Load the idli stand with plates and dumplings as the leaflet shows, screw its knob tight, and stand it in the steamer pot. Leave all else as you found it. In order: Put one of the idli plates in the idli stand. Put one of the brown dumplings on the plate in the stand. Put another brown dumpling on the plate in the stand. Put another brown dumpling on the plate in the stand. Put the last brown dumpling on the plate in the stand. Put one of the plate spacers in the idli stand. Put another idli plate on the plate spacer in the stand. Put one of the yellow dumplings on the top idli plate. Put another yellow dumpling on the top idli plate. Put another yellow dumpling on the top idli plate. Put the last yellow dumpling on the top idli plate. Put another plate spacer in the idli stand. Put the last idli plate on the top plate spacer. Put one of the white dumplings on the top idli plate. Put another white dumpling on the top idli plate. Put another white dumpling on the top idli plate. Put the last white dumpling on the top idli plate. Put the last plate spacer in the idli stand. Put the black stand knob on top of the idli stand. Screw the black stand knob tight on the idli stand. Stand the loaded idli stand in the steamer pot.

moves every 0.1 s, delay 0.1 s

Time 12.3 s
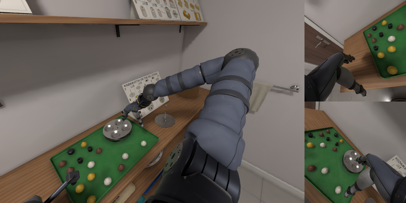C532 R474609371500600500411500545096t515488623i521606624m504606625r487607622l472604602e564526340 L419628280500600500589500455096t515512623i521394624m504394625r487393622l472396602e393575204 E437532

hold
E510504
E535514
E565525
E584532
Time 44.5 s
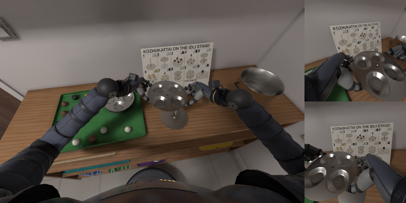C555 R541616336436577507510500599051t515502624i515592625m506544573r490540564l479540558e617604249 L499615340564576493490500401050t514497625i515408626m506456573r490460564l479460558e406611273 E497555

R524504492500501500500 L525505492
R521504493 L521504493
R516505495 L516504495
R512504496 L512504496
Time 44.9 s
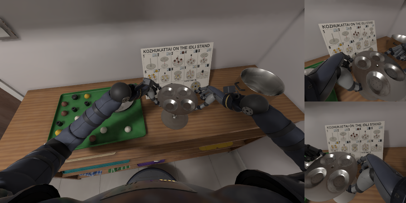C555 R552618332436577508512500599051t514502624i515592625m506544573r490540564l479540558e624595239 L510617337564576493489500401050t514497625i515408626m506456573r490460564l479460558e414614274 E497555

R506502498
L502500499e499498502
hold
hold
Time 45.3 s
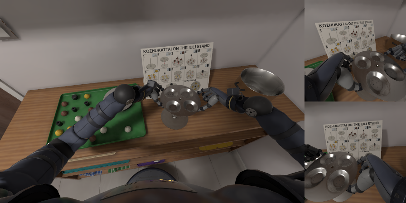C555 R554618331436577508512500599051t514502624i515592625m506544573r490540564l479540558e626593236 L513618336564577493489500401050t514497625i515408626m506456573r490460564l479460558e416615275 E497555

L500500500
hold
R500502499 L500502500
R500505499 L500505499
R499507499 L500507499
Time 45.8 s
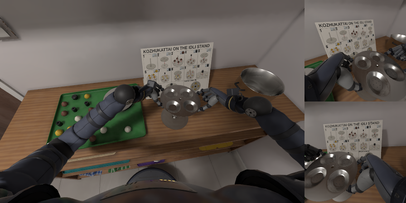C555 R554619331436577508511500599051t514502624i515592625m506544573r490540564l479540558e626593236 L512619336564577493489500401050t514497625i515408626m506456573r490460564l479460558e416615275 E497555

R499507500 L500507500
R500506500 L500506500
R500506500 L500506499
R500505500 L500504499
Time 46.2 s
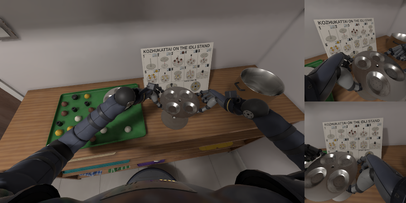C555 R554622331436577508512500599051t514502624i515592625m506544573r490540564l479540558e625594235 L512622336564576493489500401050t514497625i515408626m506456573r490460564l479460558e416616273 E497555

L500502500
hold
hold
hold
R500508499r500500501 L500507499t501500500
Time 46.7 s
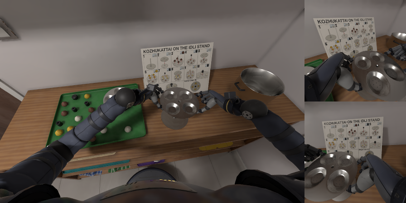C555 R554623331436577508512500599051t514502624i515592625m506544573r490540564l479540558e625595235 L512623336564576493489500401050t514497625i515408626m506456573r490460564l479460558e416616273 E497555

R499516499t501499500i501501500m500500501l500500501 L500516499t501502500i501499500m500500501r500500501l500500501
R499524500t500498500i500502500 L500525500t501503500i501497500
R500528500t500497500i500503500m500500502r500500501 L500529500t501503500i500497500m500500502r500500501
R500532500t501497500m500500501 L500532500t501503500m500500501
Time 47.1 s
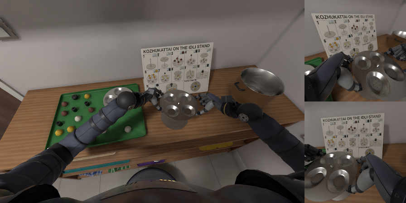C555 R554632331436577507511500599053t514500624i515594625m506544573r490540565l479540559e622598233 L513631336564577493489500401053t514500625i515406626m506456573r490460565l479460559e416619269 E497555

R500533500 L500533500i500499500
R500532500500500500500i501500500 L500532499t501500500
R500531500 L500531499t501494501i501505501m500500499
R500526500500500498500 L500526500501500502500t501487501i501511501m500500497r500500497l500500498
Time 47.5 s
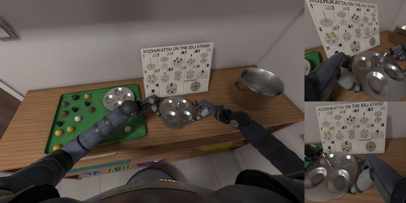C555 R554644331436577507511500599056t514498624i515595625m506544574r491540566l479540559e619602232 L512644336564577493489500401056t514502625i515405626m506456574r490460565l479460559e416621265 E497555

R499520500499500496500 L501520500501500504500t501483501i501516501
R498512500499500494500t502501500 L502512500501500506500t501488500i501512500m500500497r500500497l501500497
R500505500500500493500 L501506499500500507500t501497500i500504500m500500497r500500497
R507502499500500494500 L495501500500500505500t502504500i500497500m500500497l501499498e497497505
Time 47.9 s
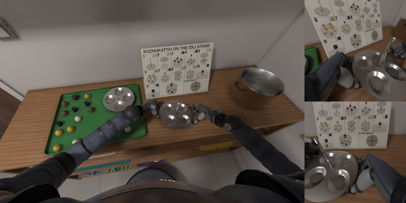C555 R554654331440580506511500599057t514497624i515595625m506544574r491540566l479540559e616606232 L512654336560580493489500401036t513488625i515418627m506456571r491460563l479460557e419622263 E497555

R513501498 L488500501501500503500t502507500i500493500m500500497r500500497l500500498
R516500498499501498500 L484500502501500503500t501507500i500493500m500500497r499499498l500500498
R516500498t499500500 L484500502t500510499i500490499m500500506r499499505l500501505
R512498498501500505500 L487498502499500495500i500493499m500500506r500500507
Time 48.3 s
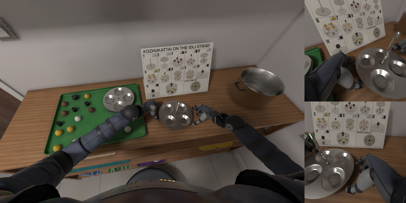C555 R559654331445583506511500599056t516499624i515595625m506544574r491540566l479540559e618604232 L508654336555583494488500401044t515494625i515412627m506456567r490460559l479460554e416621264 E497555

R509494499502499511500 L490494501498500488500m500500506
R509489499501500509500 L491489500499500491500r500500502
R508485499 L492485501500500496500
R504489499500500501500 L495489501
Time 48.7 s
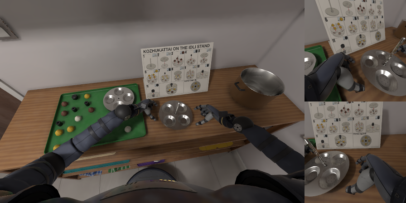C555 R563651330437577507511500599056t515498624i515595625m506544574r491540566l479540559e624595232 L503651337563577493488500401055t515501625i515405626m506457574r490460566l479461560e410619262 E497555

L498496500
hold
hold
hold
Le508507493
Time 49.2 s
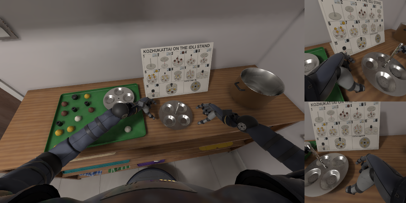C555 R564649330436577507511500599056t515498624i515595625m506544574r491540566l479540559e626593232 L502648337564576493489500401055t515501624i515405626m506457574r490460566l479461560e408618262 E497555

Le518515484
Le524518481
Le527517481
L500500500e529515481
